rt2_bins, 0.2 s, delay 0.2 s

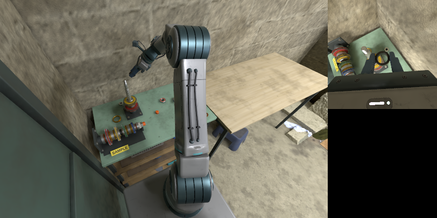R 677 0 293, 32 64 -70, 90 -45 0, 34. Camera -6 117 747, 60 -28 -75, -42 -91 0

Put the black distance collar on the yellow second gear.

0 121 141 126 128 128 130 198
